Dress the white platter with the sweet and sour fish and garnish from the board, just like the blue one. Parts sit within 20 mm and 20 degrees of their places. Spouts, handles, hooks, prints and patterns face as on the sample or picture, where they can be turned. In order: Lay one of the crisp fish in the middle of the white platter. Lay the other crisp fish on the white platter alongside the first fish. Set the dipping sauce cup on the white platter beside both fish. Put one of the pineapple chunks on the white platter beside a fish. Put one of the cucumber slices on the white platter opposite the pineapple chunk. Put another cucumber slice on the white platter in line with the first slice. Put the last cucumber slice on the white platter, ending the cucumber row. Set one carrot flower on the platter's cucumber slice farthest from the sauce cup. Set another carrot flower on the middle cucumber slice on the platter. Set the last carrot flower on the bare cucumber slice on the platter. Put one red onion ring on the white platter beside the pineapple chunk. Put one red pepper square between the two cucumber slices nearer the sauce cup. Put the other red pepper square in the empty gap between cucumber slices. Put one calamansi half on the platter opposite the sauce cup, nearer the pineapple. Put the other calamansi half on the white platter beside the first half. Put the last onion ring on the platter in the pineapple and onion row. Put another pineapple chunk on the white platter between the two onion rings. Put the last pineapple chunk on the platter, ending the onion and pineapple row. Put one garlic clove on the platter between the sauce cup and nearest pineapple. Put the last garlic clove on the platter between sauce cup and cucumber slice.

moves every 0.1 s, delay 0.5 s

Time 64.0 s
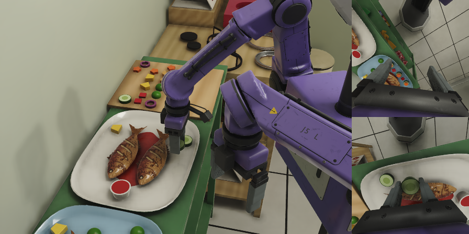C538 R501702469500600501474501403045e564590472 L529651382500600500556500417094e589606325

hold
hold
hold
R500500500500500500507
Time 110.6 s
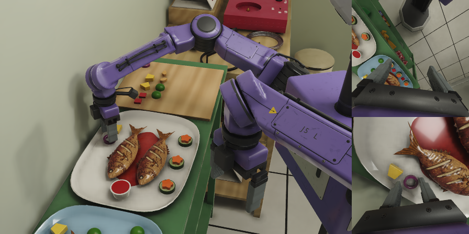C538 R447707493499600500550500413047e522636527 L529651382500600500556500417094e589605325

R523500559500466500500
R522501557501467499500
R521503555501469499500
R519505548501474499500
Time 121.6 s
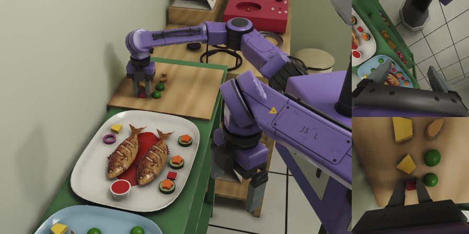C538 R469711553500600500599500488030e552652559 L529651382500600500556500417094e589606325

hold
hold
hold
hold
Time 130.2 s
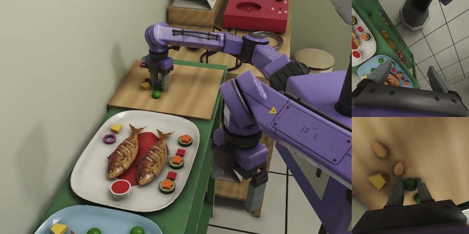C538 R484711566500600500583500444036e567667563 L529651382500600500556500417094e589605325

R500481497
R499473491
R496472479500499500500
R492476463
R488483449500498500500
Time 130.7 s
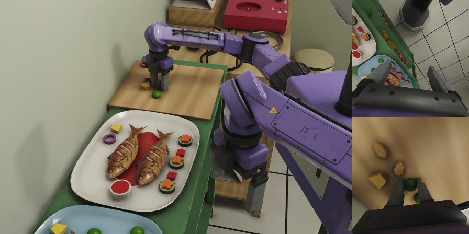C538 R484710566500600500583500444035e567667563 L529651382500600500556500417094e589605325

R487490442500498500500
R487495439500497500500
R487498439
R487501439500498500500
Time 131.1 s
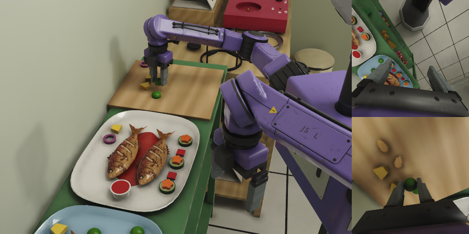C538 R483702561500600500583500445035e566665563 L529651382500600500556500417094e589605325

R487504439499498500500
R488510443499498500500
R489517449499498500500
R492524463
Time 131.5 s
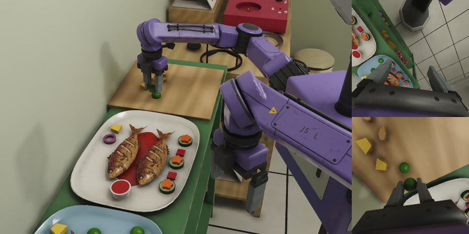C538 R479698539500600501585500447035e559655561 L529651382500600500556500417094e589605325

R495530479
R498529493
R499524499
R500516501
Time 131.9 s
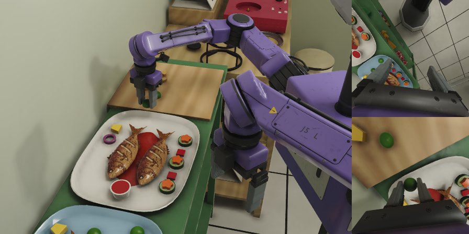C538 R475701518500600501586500449035e549646556 L529651382500600500556500417094e589605325

hold
R500503500
hold
hold
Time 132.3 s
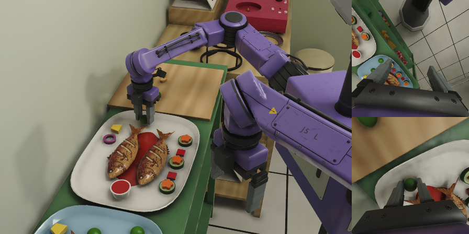C538 R474709513501600500586500450035e546645554 L529651382500600500556500417094e589605325

hold
R500500500500500500507
hold
hold
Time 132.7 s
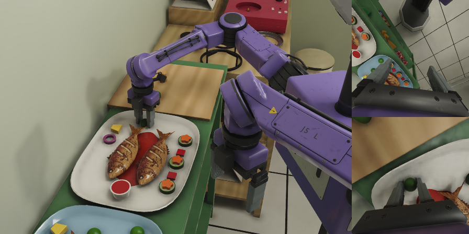C538 R474713513500600500586500450035e546645554 L529651382500600500556500417094e589605325

hold
R500496500
R500490500
R500479501
R501470503
R504467514
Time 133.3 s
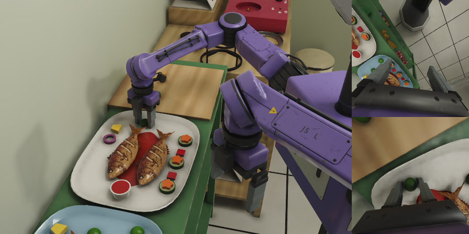C538 R474713513500600500586500450042e546645554 L529651382500600500556500417094e589605325

R507471532500501500500
R510481548500502500500
R512490558500503500500
R513497560500503500500
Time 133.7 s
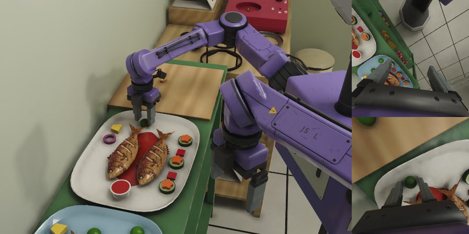C538 R473708513500600500586500450042e546645554 L529651382500600500556500417094e589605325

R512501559501503500500
R511504553501503499500
R510507546
R508509536501502499500
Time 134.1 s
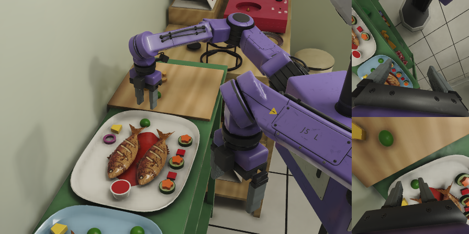C538 R476698527499600500586500448042e554649559 L529651382500600500556500417094e589605325

R505510525
R503509515
R502506507
hold
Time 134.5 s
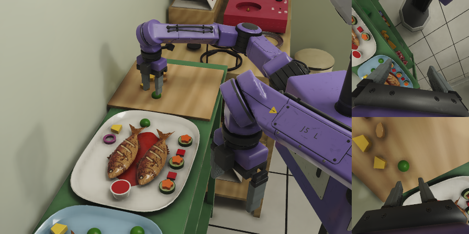C538 R480699546500600499584500445042e561659562 L529651382500600500556500417094e589605325

hold
hold
R500505499500500500503
R501510499
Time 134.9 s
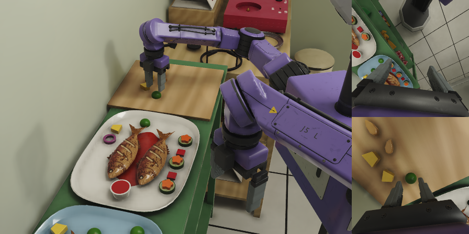C538 R481702553500600500583500444042e563662563 L529651382500600500556500417094e589605325

R501516499
R501519500
R501517500
R500513500
R500507499
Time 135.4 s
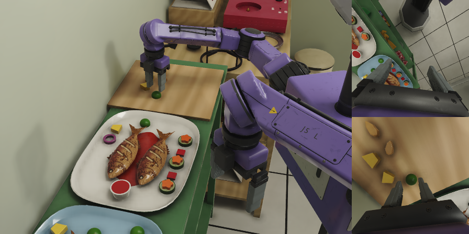C538 R481703553500600500583500444045e563662563 L529651382500600500556500417094e589605325

hold
hold
hold
R500500500500500500497
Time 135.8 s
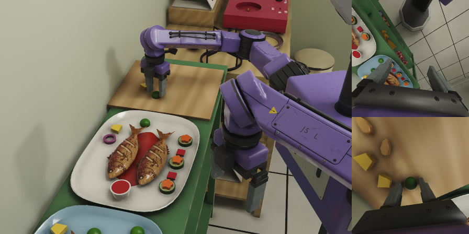C538 R481709553500600500583500444045e564664563 L529651382500600500556500417094e589605325

R500500500500500500496
hold
R500499500500500500497
hold
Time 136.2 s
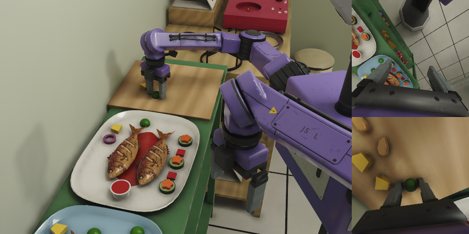C538 R481711553500600500583500444045e564664563 L529651382500600500556500417094e589605325

R500499500500500500497
hold
R500500500
hold
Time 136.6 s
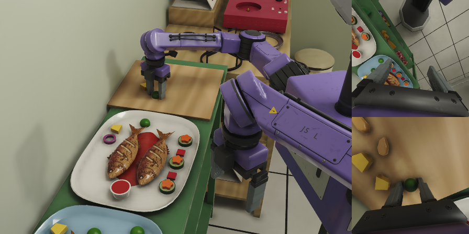C538 R481711553500600500583500444038e564664563 L529651382500600500556500417094e589605325

R500500500500500500497
R500499500500500500496
R500493500
R501486499
R502476492
R504470483500499500496
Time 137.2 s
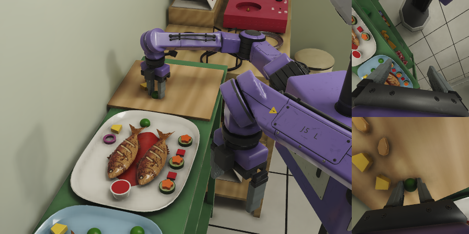C538 R481711553500600500583500444035e564664563 L529651382500600500556500417094e589605325

R506472467500498500509
R509479452
R511488442500498500500
R512494437500497500500
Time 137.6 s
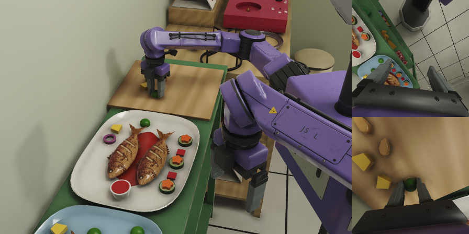C538 R482708553500600500583500444033e564663563 L529651382500600500556500417094e589605325

R513500436499497500500
R513505437499497499500
R512512442
R510520450499498500500
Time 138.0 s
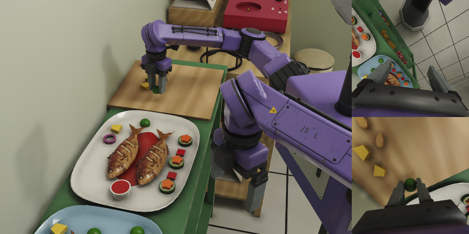C538 R484699541500600501584501446034e563661563 L529651382500600500556500417094e589605325

R507528467
R504532484499499500500
R501529496
R500522500
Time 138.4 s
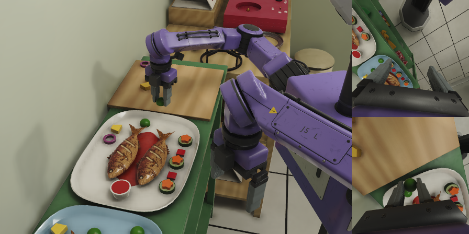C538 R488698522499600501586501448034e560658562 L529651382500600500556500417094e589605325

R500512500
hold
hold
R500500500
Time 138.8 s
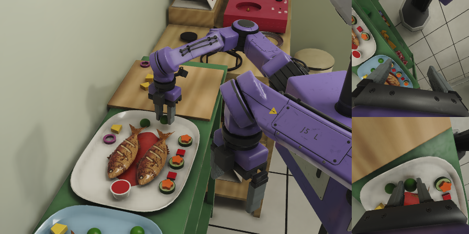C538 R491708508500600500587500450034e557654561 L529651382500600500556500417094e589605325

hold
R500500500500500500510
R500500500500500500509
hold
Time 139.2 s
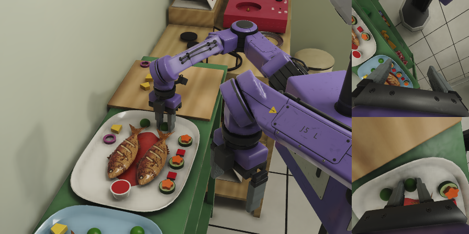C538 R491712509500600500587500450034e557655561 L529651382500600500556500417094e589605325

hold
R500499500
R500492500
R500484501
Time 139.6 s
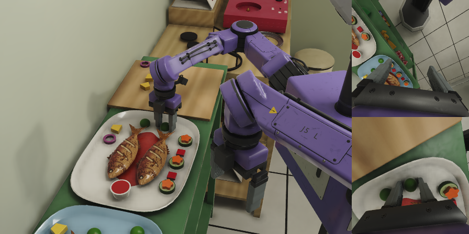C538 R491712509500600500587500450044e557655561 L529651382500600500556500417094e589605325

R499473505
R497466513500502501500
R494469529500507502500
R491478546501514503500
R488488556501519504500
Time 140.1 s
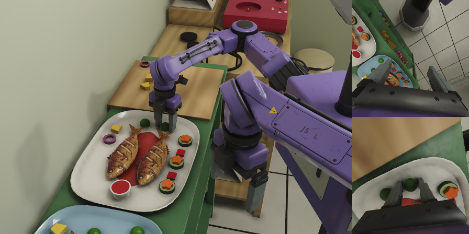C538 R491712509500600500587500450043e557655561 L529651382500600500556500417094e589605325

R488494558501521505500
R488498557500522505500
R488500556500523505500
R488500556500523506500
